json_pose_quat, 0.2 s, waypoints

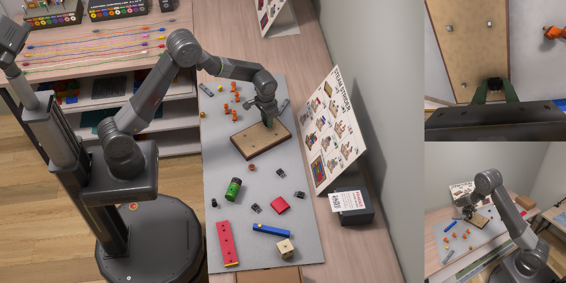R 641 152 49, 0 0 -100, -44 90 0, 31. Base. Camera 524 -1143 1548, -6 63 -77, 99 -5 -12
{"arm": {"position": [0.641, 0.152, 0.049], "rotation": [0.002, 0.228, -0.974, 0.001], "gripper": 0.031}, "base": [0.000, 0.000, 0.000]}

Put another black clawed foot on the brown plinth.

{"arm": {"position": [0.641, 0.151, 0.064], "rotation": [0.002, 0.231, -0.973, -0.002]}}
